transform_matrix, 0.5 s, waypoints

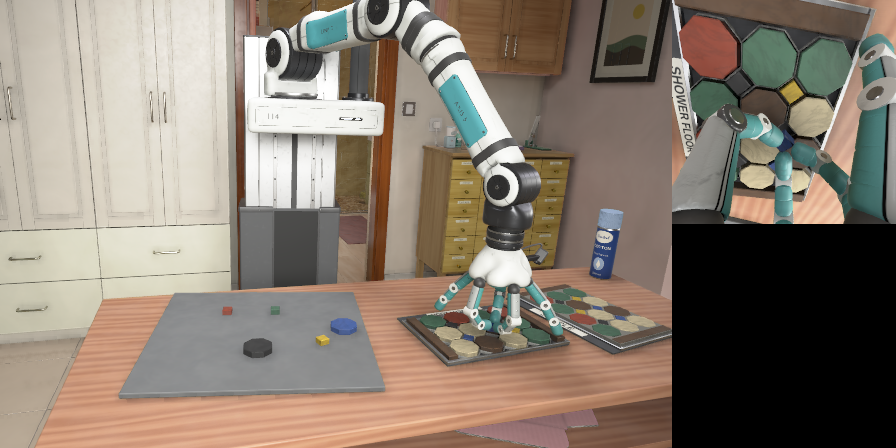R 605 332 28, 0 0 -100, 85 -53 0, 15, tips 0 -15 133, 102 -33 138, 9 12 133, -9 12 133, -102 -33 138. Base. Camera 1347 -52 412, -96 13 -26, 13 99 4
matrix: 0.530 0.848 -0.003 0.605 0.848 -0.530 -0.002 0.332 -0.003 -0.002 -1.000 0.028; gripper: 0.015; thumb: 0.000 -0.015 0.133; index: 0.102 -0.033 0.138; middle: 0.009 0.012 0.133; ring: -0.009 0.012 0.133; little: -0.102 -0.033 0.138
base: 0.000 0.000 0.000

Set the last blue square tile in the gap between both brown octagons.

matrix: 0.530 0.848 -0.003 0.604 0.848 -0.530 -0.003 0.332 -0.004 -0.001 -1.000 0.016; gripper: 0.012; thumb: 0.000 -0.014 0.131; index: 0.101 -0.033 0.138; middle: 0.009 0.011 0.132; ring: -0.008 0.011 0.132; little: -0.102 -0.034 0.138
